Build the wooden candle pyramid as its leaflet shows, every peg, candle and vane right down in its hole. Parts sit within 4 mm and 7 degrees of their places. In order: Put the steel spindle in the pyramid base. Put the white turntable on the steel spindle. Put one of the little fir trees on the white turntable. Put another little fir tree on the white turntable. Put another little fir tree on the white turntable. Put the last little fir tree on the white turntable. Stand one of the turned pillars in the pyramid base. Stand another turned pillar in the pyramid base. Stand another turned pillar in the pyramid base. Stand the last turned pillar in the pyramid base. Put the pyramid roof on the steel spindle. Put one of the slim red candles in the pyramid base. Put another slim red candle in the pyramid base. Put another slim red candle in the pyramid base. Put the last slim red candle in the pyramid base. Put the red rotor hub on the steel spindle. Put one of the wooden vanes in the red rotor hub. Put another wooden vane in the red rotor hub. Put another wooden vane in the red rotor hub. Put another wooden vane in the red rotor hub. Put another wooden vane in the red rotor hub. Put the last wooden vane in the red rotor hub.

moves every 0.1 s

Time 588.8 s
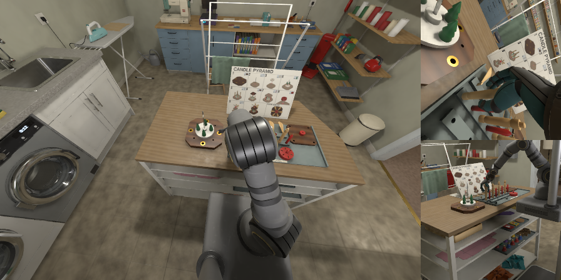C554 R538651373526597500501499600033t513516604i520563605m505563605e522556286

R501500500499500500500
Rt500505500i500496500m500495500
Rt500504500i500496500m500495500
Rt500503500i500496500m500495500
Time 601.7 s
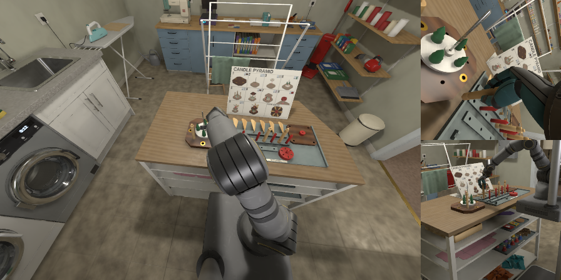C554 R517639367526597498513499599011t513527604i519551605m505550606e513555274

R459505508
R476511501
R490511497500499500500
R497507497
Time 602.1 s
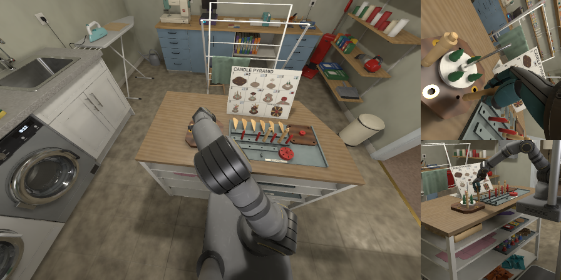C554 R506642368525597498512499599010t513527604i519551605m505550606e508559275

hold
hold
R502499500
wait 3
R502499500
hold
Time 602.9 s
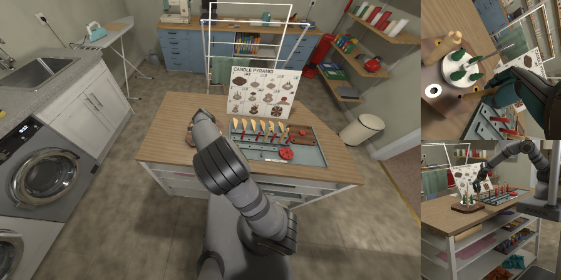C554 R506643368525597498511499599010t513527604i519551605m505550606e507559275

hold
hold
R502504500501500504500
R503508500502500507500
R503508501502501507500
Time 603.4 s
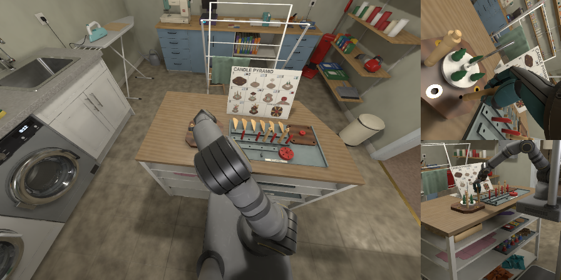C554 R506644368521598499511498599010t513527604i519551605m505550606e508558275

R502505501
R501504500501500501500
R501505500
R501506500t500516495
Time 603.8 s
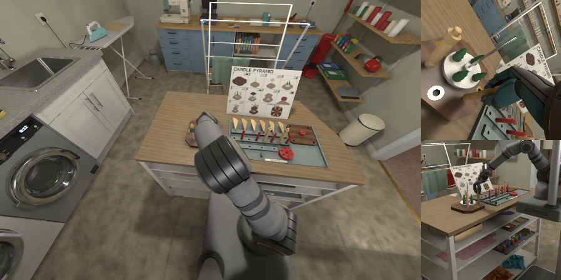C554 R506646368518598501512497599010t513527604i519551605m505550606e508559276

R501507500
R501507500
R501506500
hold
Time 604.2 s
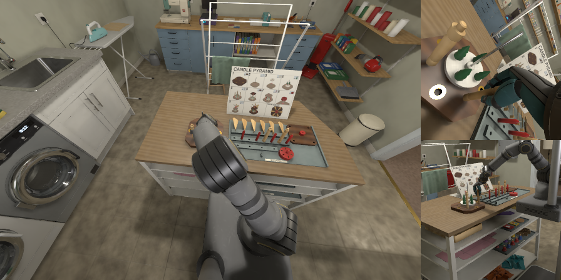C554 R506649368518598501512497599011t513527604i519551605m505550606e507560276

R501501500
hold
hold
Rt500508497i500496499m500496498
Rt501500500i500500501m500499500
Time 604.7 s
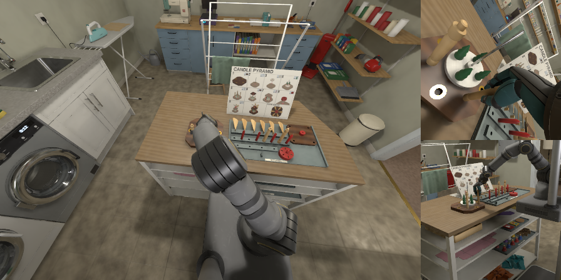C554 R506649368518598501512497599011t513527604i520551605m505550606e507560276

Rt500499500i500501500m500501500
Rt500499500i499502500m500502500
Rt500498500i500502500m500502500
Rt500498500i500503500m500503500
Rt500492500i500509500m500510500
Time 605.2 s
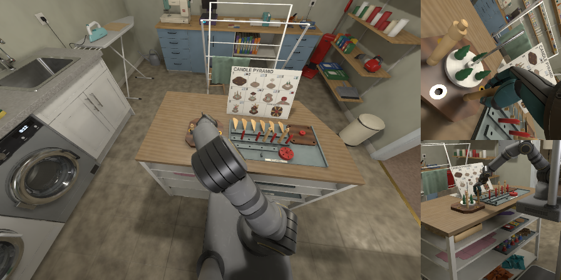C554 R506650368518598501512497599017t513524605i520554605m505553606e506560276

Ri500508500
Ri500505500
hold
hold
hold
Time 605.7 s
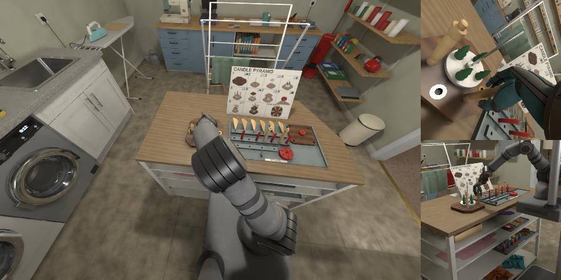C554 R506650368518598501512497599032t513517605i520561605m505562606e506560276

R504497501
R508491502
R519484505500502500500
R535481507499506499500
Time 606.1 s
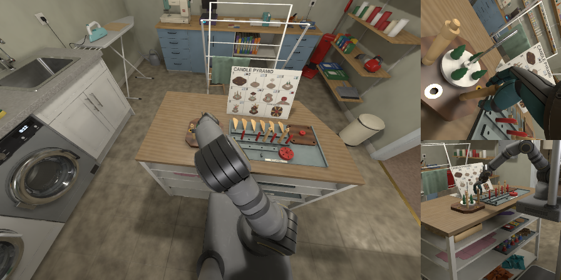C554 R508648368518598501512497599032t513517605i520561605m505562606e509559276

R551482508499510499500
R562486508498514498500
R567488507498515498500
R568489506498515497500
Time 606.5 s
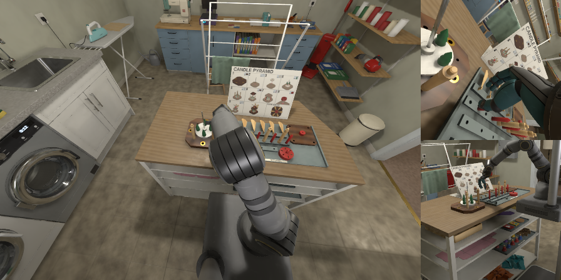C554 R530641371520598496528499596032t513517605i520561605m505562606e515556279

R568488504499514498500
R568487501499512498500
R568485497499510498500
R567483494499509498500
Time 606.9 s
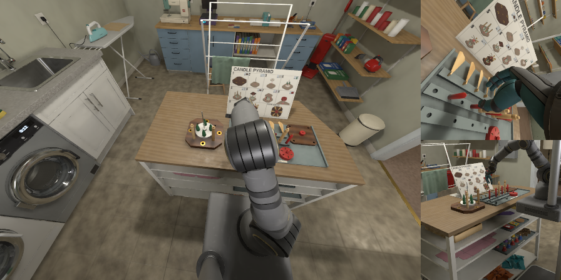C554 R556636372521597491543499590032t513517605i520561605m505562606e522554283

R565486492499507499500
R561491492499506499500
R549500492
R531508494
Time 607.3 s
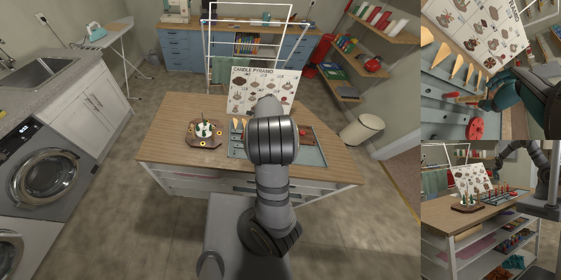C554 R578633369522597488550500586032t513517605i520561605m505562606e531552285

R515511497500501500500
hold
R502502500
hold
hold
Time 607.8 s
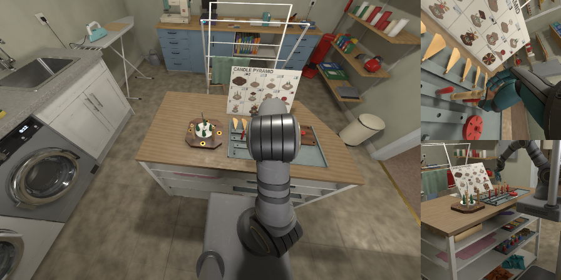C554 R582635368522597487551500586032t513517605i520561605m505562606e532553287

hold
hold
R500500501
hold
hold
R500500500
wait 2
R501508500
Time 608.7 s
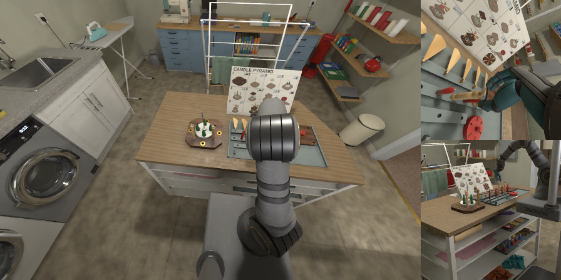C554 R582635368522597487551500586032t513517605i520561605m505562606e532553287

R501517500500500499500
R500529500
R500534501
R500531500
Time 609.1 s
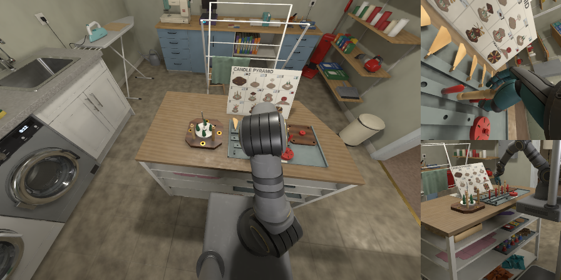C554 R582646368523597487551499586032t513517605i520561605m505562606e530557291

R501523500
R501512500500500500500
hold
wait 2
Rt500506500i500495500m500494500
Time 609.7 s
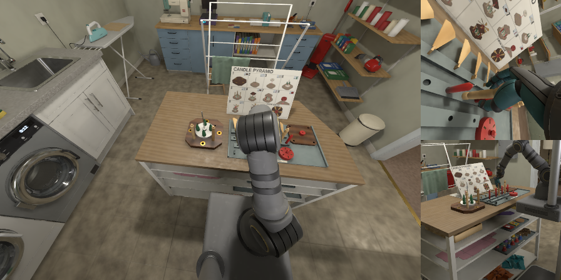C554 R582651368523597487551499586032t513517605i520561605m505562606e529560294

hold
Rt500506500i500495500m500494500
Rt500505500i500495500m500494499
Rt500504500i500495500m500494500
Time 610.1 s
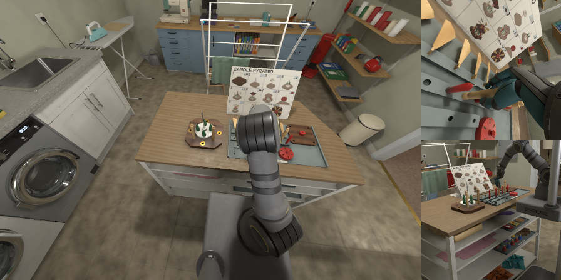C554 R582651368523597487551499586019t513523605i520555605m505555606e529560294

Rt500504500i500495500m500494500
Rt500505500i500494500m500495500
Rt500501499i500498499m500498499
Rt500508498i500497499m500497498
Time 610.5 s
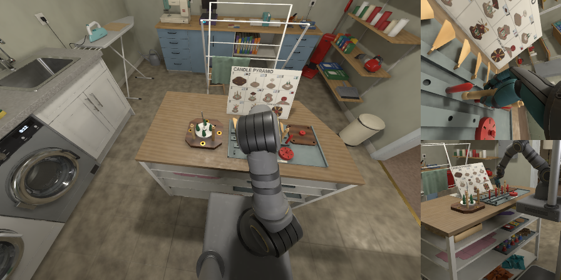C554 R582651368523597487551499586013t513525605i520551606m505550606e529560294

Rt501514495i499495498m500494497
Rt501518494i499493498m500492497
Rm499492496
R500495500i499492497m499491496
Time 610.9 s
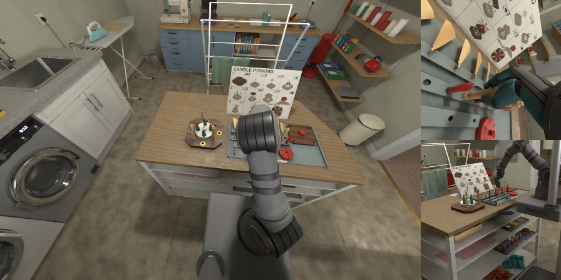C554 R582651368523597487551499586011t513527604i520551605m505550606e529560294

R500487500
R491479507500496500500i498492497
R476475520500488500500
R460475532500481500500
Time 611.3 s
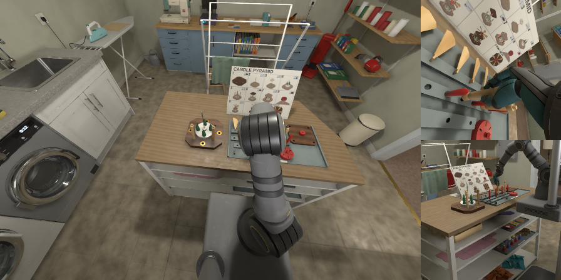C554 R578644371524597489546499589011t513527604i520551605m505550605e529557292

R451476540500477500500
R445479541500475501500
R441484537500475501500
R436489530500475501500
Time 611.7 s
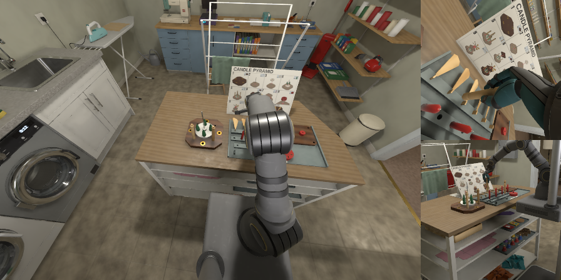C554 R558636386526597496516500599011t513527604i520551605m505550605e532557292

R432494524500476500500
R430498517500477500500
R429502510501479501500
R431507506501480501500
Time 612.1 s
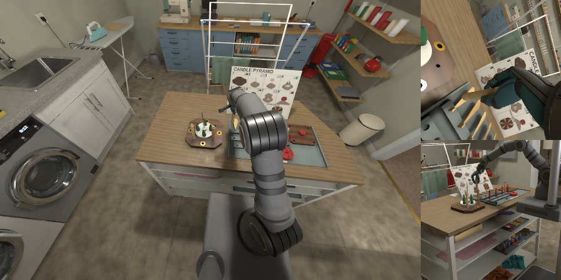C554 R531635393526596504486500599011t513527604i520551605m505550605e530559294

R435512506500480501500
R449517506500482501500
R467518506500486501500
R484514505500491501500
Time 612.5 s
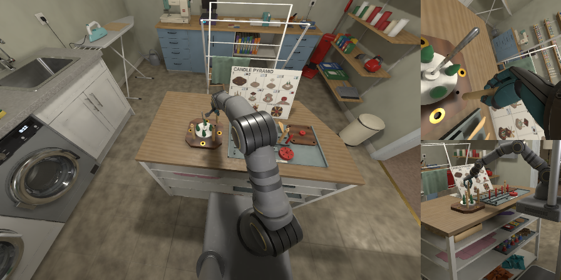C554 R511641396524597510463500593011t513527604i520551605m505550605e527563298

R495508503
hold
hold
hold
hold
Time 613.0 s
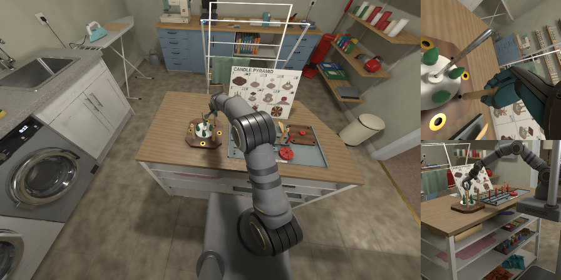C554 R509643397523597510460500592011t513527604i520551605m505550605e528565299

hold
hold
R502499499
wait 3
R501504501500500502500
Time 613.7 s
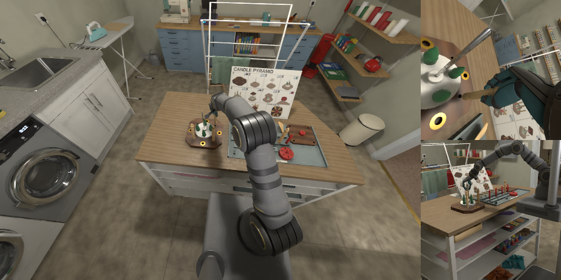C554 R509643396523597510460500592011t513527604i520551605m505550605e528564299

R502507502500501503500
R502508502500501503500
R501506501500500502500
R501504500
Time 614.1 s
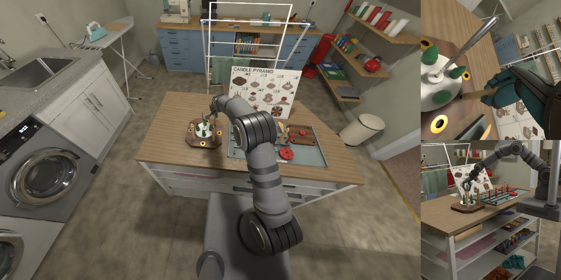C554 R509645397520597510461499592011t513527604i520551605m505550605e529565300

R501504500
R501506500
R501508500
R501508500
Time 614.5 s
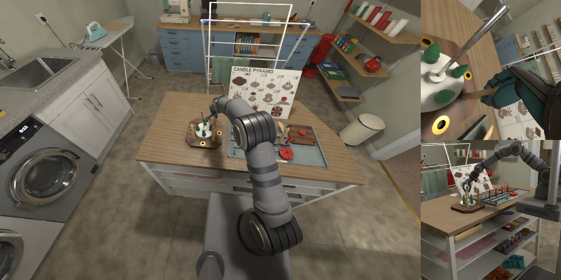C554 R509648397520597510460499592011t513527604i520551605m505550605e529566301

R501506500
R501503500
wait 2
Rt500508498i499496499m500496499
Rt501500500i500500501m500499500
Rt500499500i500501500m500501500
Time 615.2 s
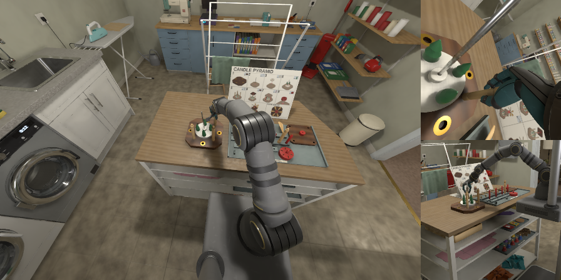C554 R509649397520597510460498592012t513526604i520552606m505550606e529567302

Rt500499500i500501500m500502500
Rt500499499i500502499m500503499
Rt500498500i500503500m500503500
Rt500491500i500509500m500509500
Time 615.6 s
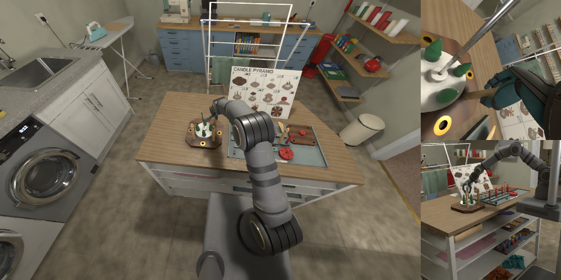C554 R509650397520597510460499592016t513524604i520553605m505552605e529567302

Rt500493500m500509500
hold
hold
hold
hold
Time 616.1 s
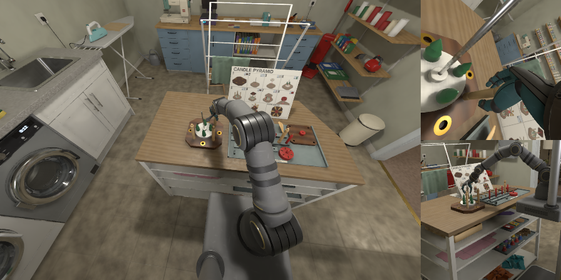C554 R509650397520597510460499592032t513517604i520562606m505562605e529567302

R504496499
R509489499
R523484495500502499500
R540482489500506498500
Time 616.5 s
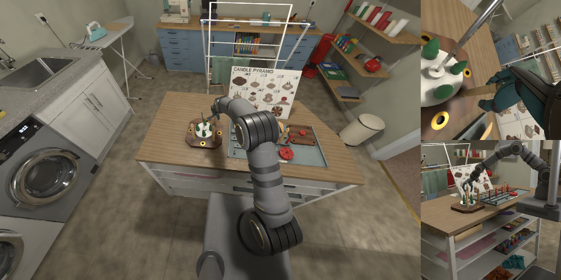C554 R513647396520597510461499592032t513517604i520562606m505562605e531565300

R556484483501510496500
R565488479501512495500
R569492477500513494500
R570493477500514494500
